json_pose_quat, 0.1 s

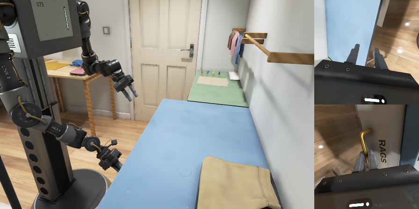R 494 -140 704, 74 2 -67, 67 2 74, 10. L 413 182 957, 63 -16 -76, -77 -1 -64, 40. Base. Camera 852 -802 1410, -26 87 -42, 96 29 0
{"right": {"position": [0.494, -0.140, 0.704], "rotation": [0.284, 0.636, 0.656, 0.289], "gripper": 0.010}, "left": {"position": [0.413, 0.182, 0.957], "rotation": [0.185, -0.647, 0.679, -0.294], "gripper": 0.040}, "base": [0.000, 0.000, 0.000]}

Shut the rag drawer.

{"right": {"position": [0.499, -0.141, 0.706], "rotation": [0.287, 0.637, 0.654, 0.290], "gripper": 0.007}, "left": {"position": [0.414, 0.182, 0.957], "rotation": [0.184, -0.647, 0.680, -0.294]}}
